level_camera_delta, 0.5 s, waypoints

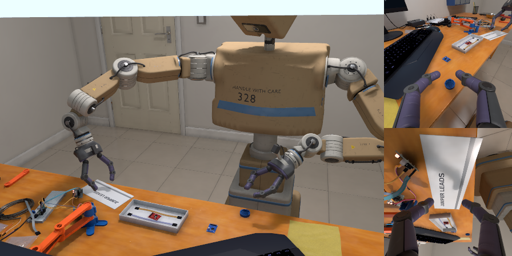R -336 623 995, 35 90 -26, 59 0 81, 57, tips 0 -37 146, 0 36 147. L 168 586 861, -82 42 -39, -43 0 90, 30, tips 0 23 146, 0 -23 147. Camera 672, -1 40 92, 100 4 0

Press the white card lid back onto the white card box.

R500532500500499500524t500488500i500512500 L501499500501500501501t500500500i500500500
